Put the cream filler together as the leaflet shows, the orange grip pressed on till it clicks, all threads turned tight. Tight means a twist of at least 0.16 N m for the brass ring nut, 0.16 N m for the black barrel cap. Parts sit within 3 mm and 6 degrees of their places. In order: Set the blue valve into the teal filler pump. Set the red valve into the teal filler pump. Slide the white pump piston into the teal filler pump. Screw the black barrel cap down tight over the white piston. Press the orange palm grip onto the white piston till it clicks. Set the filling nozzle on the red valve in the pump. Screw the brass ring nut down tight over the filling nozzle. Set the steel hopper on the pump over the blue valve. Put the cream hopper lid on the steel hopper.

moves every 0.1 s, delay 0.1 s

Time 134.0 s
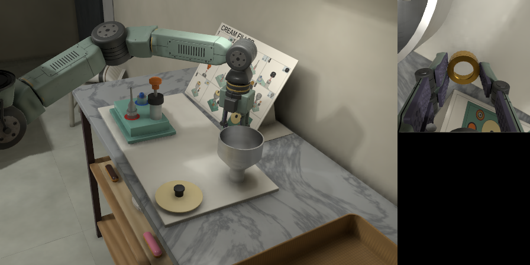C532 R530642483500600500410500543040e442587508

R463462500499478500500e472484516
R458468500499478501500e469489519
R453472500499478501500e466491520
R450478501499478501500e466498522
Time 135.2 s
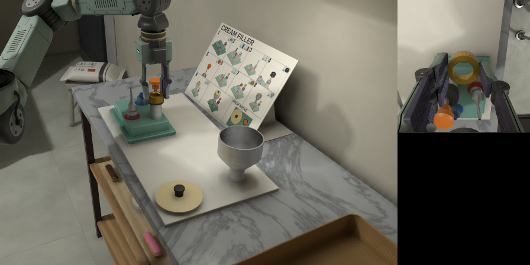C532 R471617490501600500414501449040e387576525

R462499537500478501500e453505501
R471500544499478501500e460504498
R481501542499480501500e472503498
R490505533500484501500
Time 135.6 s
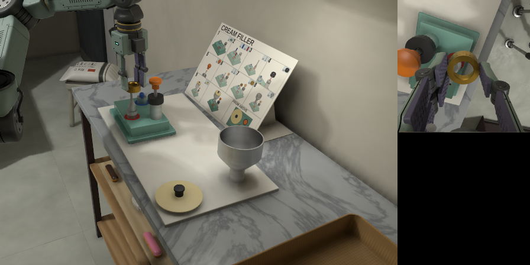C532 R456616506501600499434500425040e369578525

R497505519501490500500
R500503508501496500500
hold
hold
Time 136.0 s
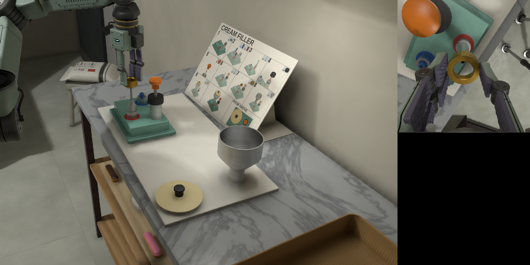C532 R455618513500600500444500417040e368578525

R500512500
R499524501499500501500
R499531501
R500533500
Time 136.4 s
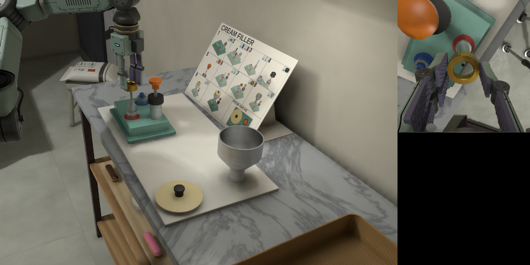C532 R455624513499600499444499417040e367581526

R500531499
R500527500
R500520500e498511505
R500514500
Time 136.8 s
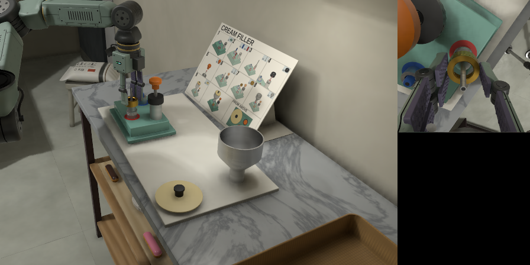C532 R455637513499600499444499417040e366585528

R500510500
R500507500
R500505500
R500504500
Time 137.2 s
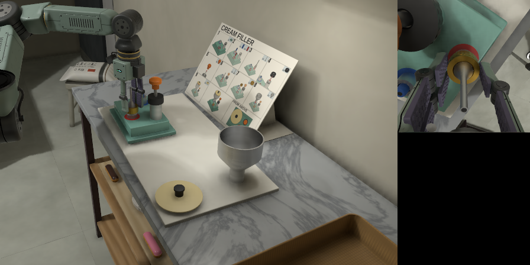C532 R455641513499600499444499417040e366587529

hold
hold
R500503500500524500500
R500503500500549500500
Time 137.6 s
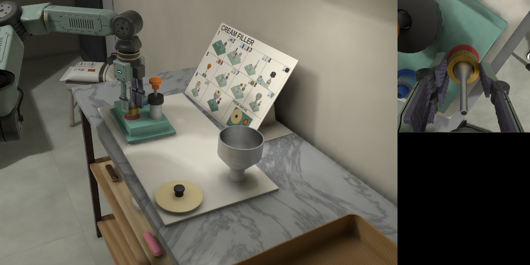C532 R455641513499600499434499425040e367588530

R500503500500560500500e506528511
R500503500500561500500
R500503500500561500500e503511504
R500503500500560500500
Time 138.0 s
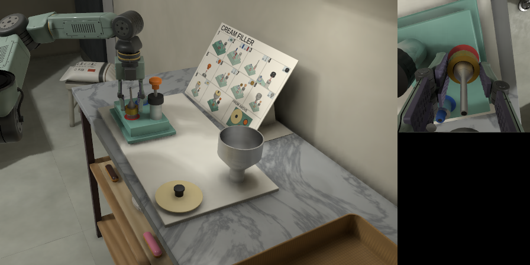C532 R455641513499600500400499502040e369597533

R500503500500560500500e499500500
R500503500500562500500e498500500
R500502500500561500500e498498499
R500502500500561500500e499504501
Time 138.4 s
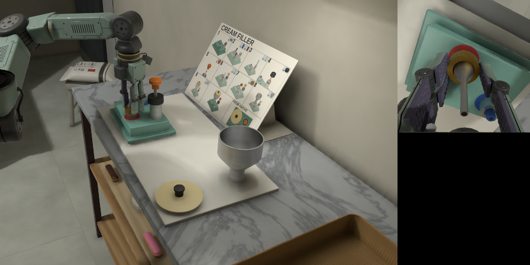C532 R455641513500600501437499578040e369597533

R500502500500560500500e499501500
R499502500500561500500e499501500
R499502500500562500500e498501500
R499502500500561500500e500504501
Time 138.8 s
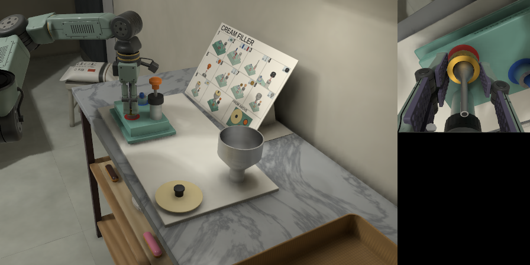C532 R455641513501600501520499598040e368597533

R499502500500560500500e500502500
R499502500501560500500e500502500
R499502500501560500500e499501500
R499502500501560500500e500501500
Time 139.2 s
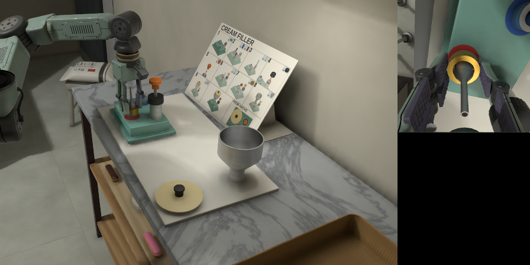C532 R455641513502600500588499548040e368598533

R499502500501561500500e500501500
R499502501501562500500e499498499
R499502501500561500500e500501500
R499502501500562500500e500501500
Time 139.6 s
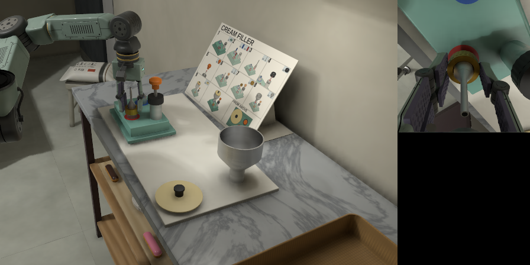C532 R455641512501600499593498464040e368598533

R500502501501561500500e501503501
R500502501501561500500e501499500
R500502501500561500500e501500500
R500502501500558500500
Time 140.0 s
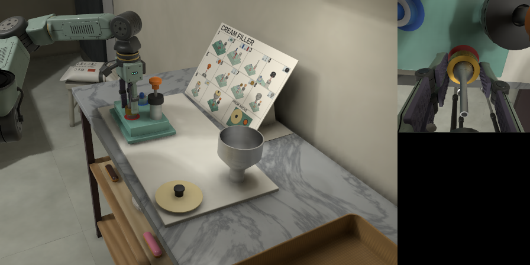C532 R455641513501600499532498405040e368598533

R500502501501537500500
R500502500501516500500
hold
hold
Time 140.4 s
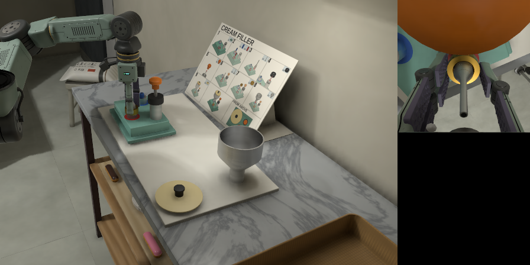C532 R455641513501600499500499400040e369601534

R500501501500500500510
R500500501500500500509
R500500500
R500498499
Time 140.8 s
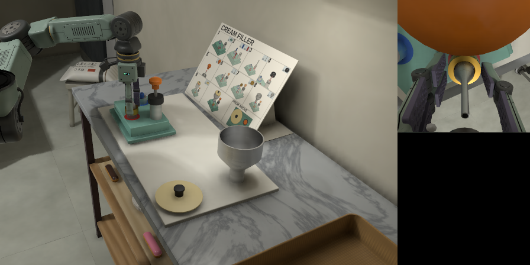C532 R455641513501600499500499400049e369601534

R500492500
R501486500501496500500
R501489500501476500500
R500496500500453501500e495476492
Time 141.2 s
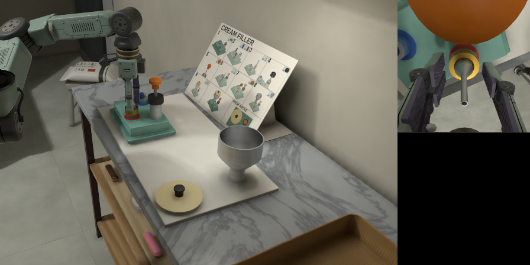C532 R455637513501600500513500401049e369597533

R500500500499442500500e492473490
R500500500500440500500
R500500500500439500500e496484493
R500500500500440500500e498492496
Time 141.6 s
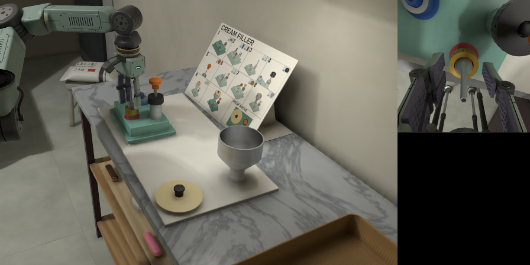C532 R455637513500600500583500445049e367587530

R500500501500439500500e499500500
R500500500500439500500e499498499
R500500500500440500500e499498499
R500500500500439500500e500504502
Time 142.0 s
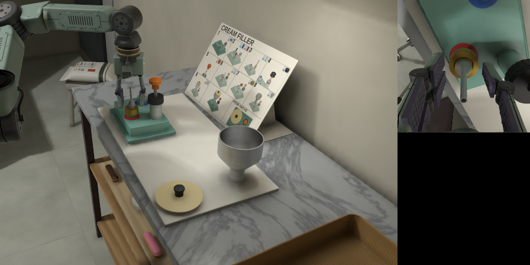C532 R455637513500600500596500529049e367586529

R500500500500440500500e499502501
R500500500500440500500e499500500
R500500500500439500500e499498499
R500500500500440500500e499500500
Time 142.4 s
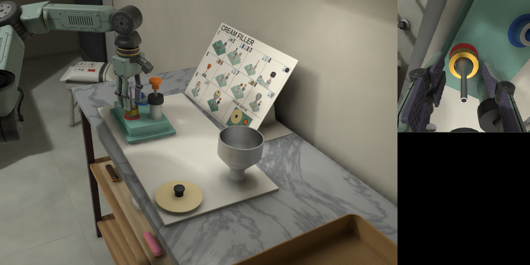C532 R455637513500600500540500592049e367587529

R500500501500439500500e500504502
R500500500500439500500e499500500
R500500500500439500500e499498499
R500500500500439500500e499500500
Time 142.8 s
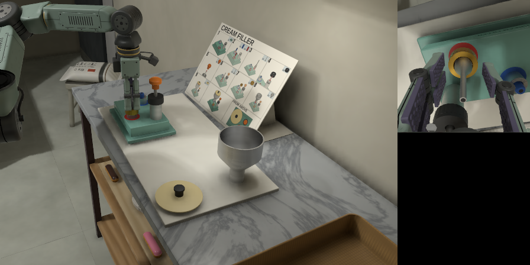C532 R455637513500600500454500589049e367587529

R500500500500441500500e499500500
R500500500500440500500e500502501
R500500500500439500500e500502501
R500500500500440500500e499499500
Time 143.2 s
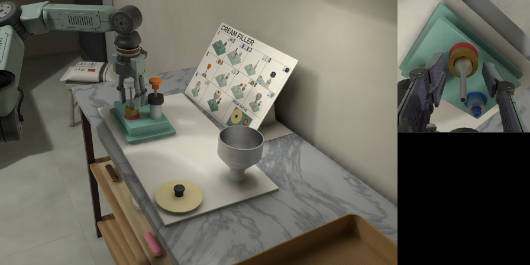C532 R455637513500600500402500521049e367587529

R500500500500441500500e500500500
R500500499500439500500e499495498
R500500500499439500500e499497498
R500501500499443500500e498495497
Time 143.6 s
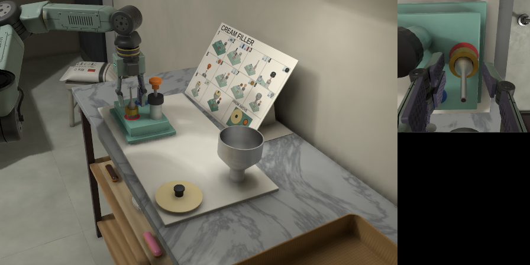C532 R455637513500600500421500438049e366586529

R500508500500465500500
R500514500
R500511500500498500500
hold
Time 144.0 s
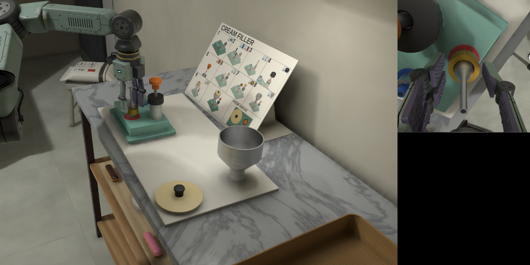C532 R455641513500600500444500417049e366586528

hold
hold
R500500500500500500487
hold
hold
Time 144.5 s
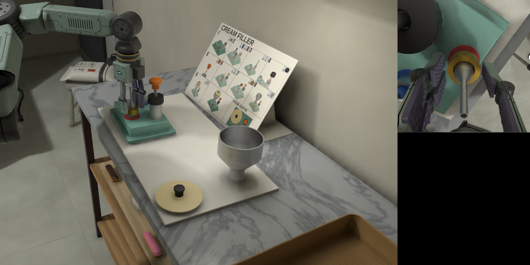C532 R455641513500600500444500417044e366586528

hold
hold
hold
R500500500500513500495
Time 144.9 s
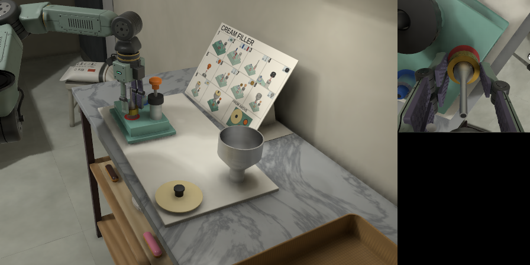C532 R455641513500600500444500417040e366586528

R500500500500536500500e503519509
R500500500500554500500
R500500500500560500500
R500500500500560500500
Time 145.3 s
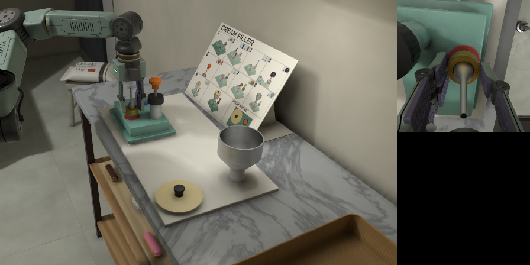C532 R455641513500600500405500469040e368594532

R500500500500560499500e501510503
R500500500500561499500e500504501
R499500500500561500500e499500500
R499500500500560500500e500503501
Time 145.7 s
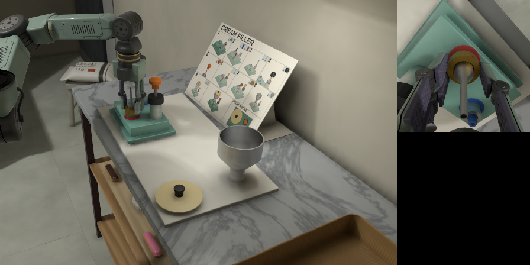C532 R455642513500600500416500554040e369597533

R499500500500560500500e499498499
R499500500500560500500e498497499
R499500500500560500500e499498499
R499500500500560500500e499500500
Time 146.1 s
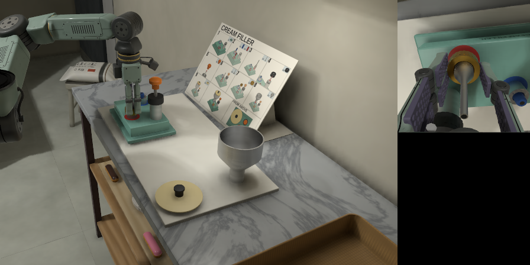C532 R455642513500600500488500599040e368597533

R499500500500559500500e500501500
R499500501500561500500e500501500
R499500501500560500500e500501500
R499500501500560500500e500500500
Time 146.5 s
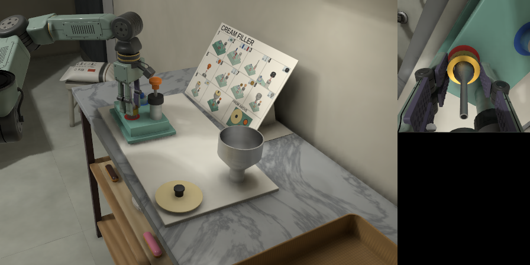C532 R455642513500600500567500574040e368598533

R499500501500561500500e500503501
R499500501501560500500e499497499
R500499501501559500500e500500500
R500499501501561500500e499497499
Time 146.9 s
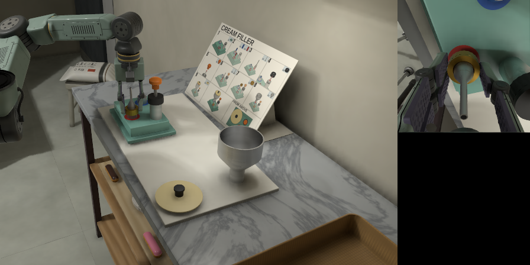C532 R455642512500600499600500495040e369598533

R500499501500560500500e500502501
R500499501500560499500e499497499
R500499501501560499500e499503501
R500499501501560499500e500503501
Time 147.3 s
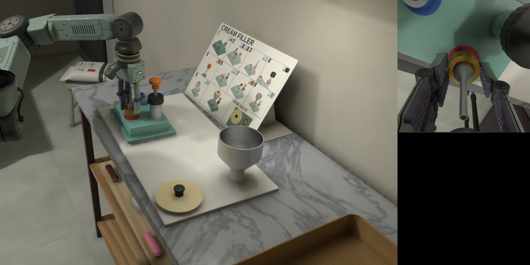C532 R455642513500600500560500420040e369598534

R500499501500559500500e500502501
R500499501500547500500
R500499500500524500500
hold
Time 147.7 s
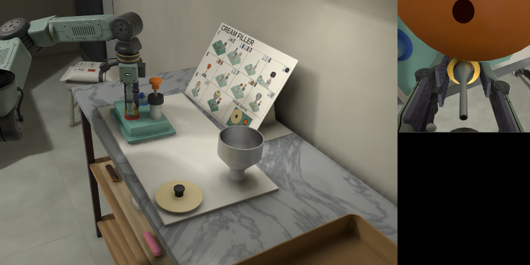C532 R455642513500600500500500400040e369600534

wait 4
R500498500
hold
hold
R500498500500500500510
R500497500500500500509
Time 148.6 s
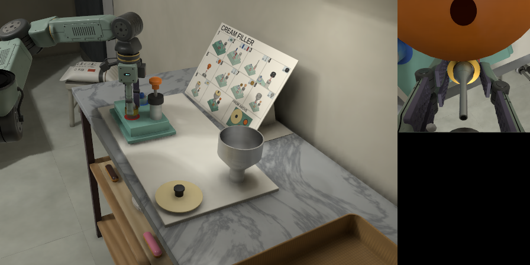C532 R455642513500600500500500400042e369600534

hold
R500498500
R500493500
R500488500500496500500
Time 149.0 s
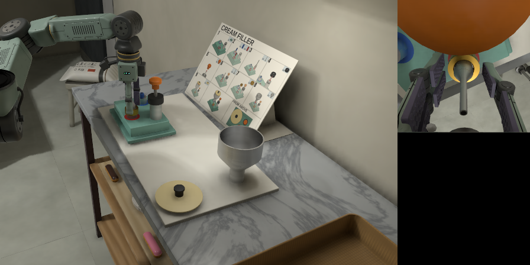C532 R455640513500600500500500400049e369599534

R500491500500476500500
R500497500500454500500e493478492
R500500500500441500500
R500500500500440500500
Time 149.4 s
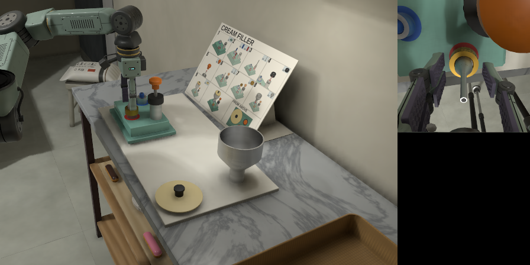C532 R455638513500600500552500415049e368591531

R500500500500440500500e496486494
R500500500500439500500e498493497
R500500500500440500500e499498499
R500499501500439500500e499500500
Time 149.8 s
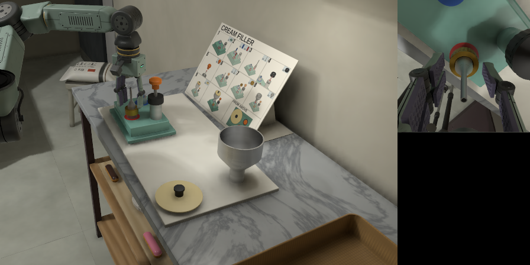C532 R455637513500600500599500485049e367587529

R501500501500440500500e499500500
R501500500500440500500e500502501
R500500500500440500500e500502501
R500500500500439500500e499499500
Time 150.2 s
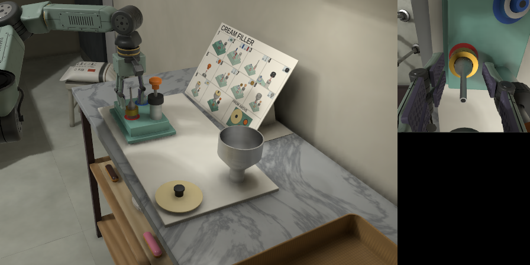C532 R455637513500600500575500567049e367587529

R500500500500439500500e499500500
R500500500500440500500e498497498
R500500500500441500500e499500500
R499500500500439500500e500504502
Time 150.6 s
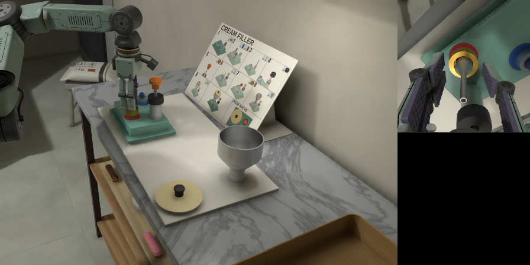C532 R455637513500600500496500600049e366586529

R500500500500440500500e499500500
R500500500500441500500e500500500
R500500500500439500500e499497498
R500500500500439500500e500500500
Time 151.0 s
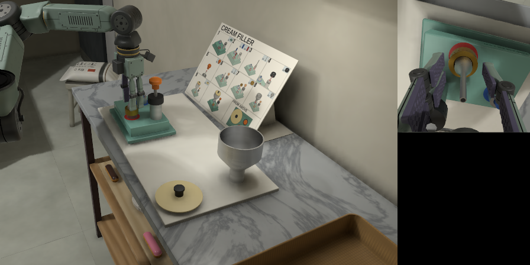C532 R455637513500600500421500562049e366587529

R500500500500439500500e501504502
R500500500499440500500e500500500
R500500500499440500500e500500500
R500499500500440500500e500497499
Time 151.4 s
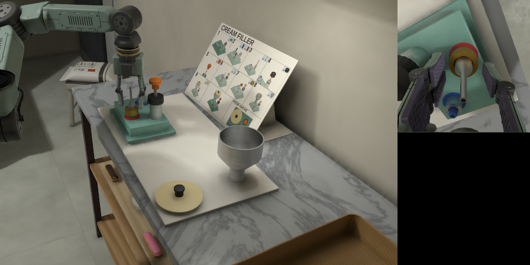C532 R455637513500600500402500479049e366587529

R500500499500439500500e500498499
R500502500500443500500
R500508500500465500500e498494497
R500513500500487500500
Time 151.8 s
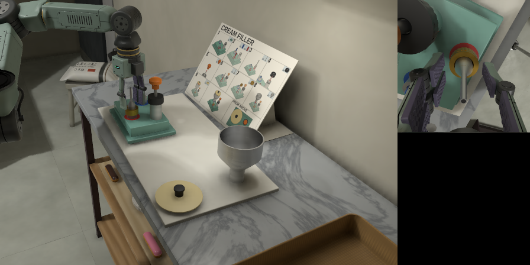C532 R455639513500600500442501418049e366584528

R500511499
hold
R500500500
hold
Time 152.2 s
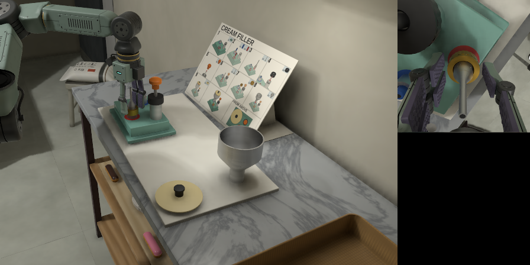C532 R455641513501600500444500417049e366585528

hold
hold
R500500500
hold
R500501500
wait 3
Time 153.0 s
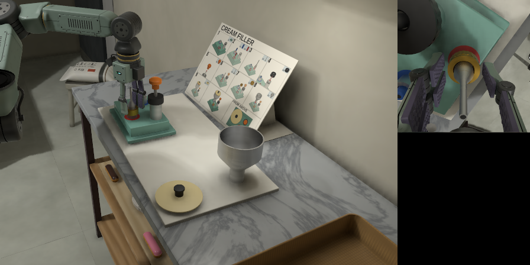C532 R455642513501600500444500417049e366585528

R500500500500500500487
hold
hold
hold
hold
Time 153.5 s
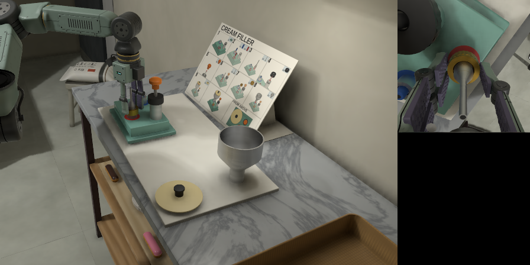C532 R455642513501600500444500417041e366586528

hold
R500500500500513500494
R500500500500536500500
R500500500500553501500
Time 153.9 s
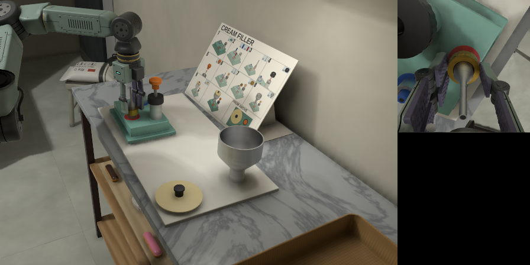C532 R455642513500600500426500432040e366588530

R500500500500559500500e506528511
R500500500500561500500
R500500500500560500500e503511504
R500500500500560500500
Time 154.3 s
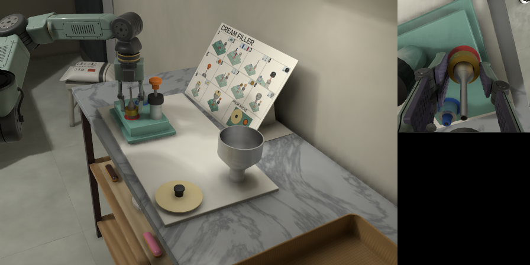C532 R455642513500600500401500512040e368597533

R499500500500560500500e499498499
R499500500500560500500
R499500500500560500500e499498499
R499500501500560500500e501501500
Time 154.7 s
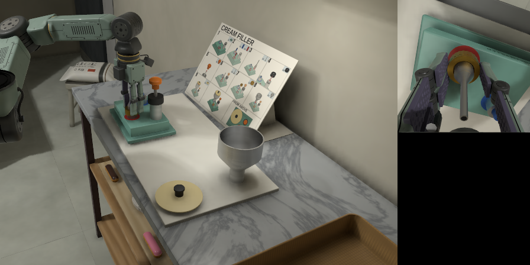C532 R455642513500600500445500584040e368598533

R499500501500561500500e500497499
R500500501500561500500e501500500
R500500501500561500500e500497499
R500500501500560500500e501501500
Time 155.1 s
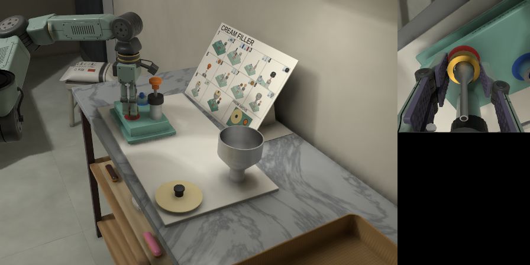C532 R455642513500600499530500596040e368598533

R499500501501561500500e500498499
R500500501501561500500e500502501
R500500501500560500500e500499500
R500500501500560500500e501500500
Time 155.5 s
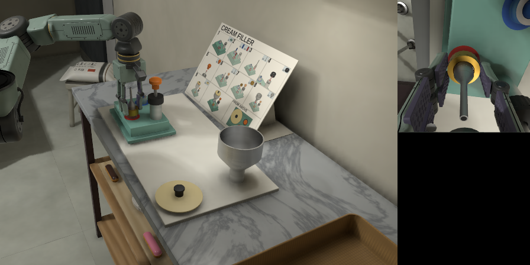C532 R455642513500600499593500538040e369598533

R500500501501560500500e500497499
R500500501501560500500e499497499
R500500501500560500500e499499500
R500500501500559500500e499499500
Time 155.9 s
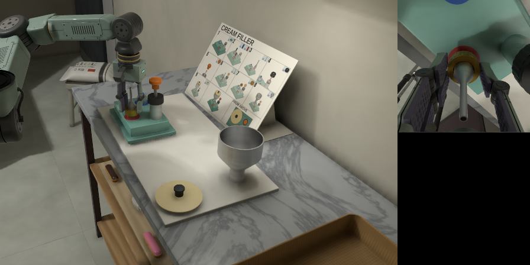C532 R455642513500600500589500453040e369598533

R500500501500560499500e500501500
R500499501500561499500
R500499501500560500500
R500499500500546500500
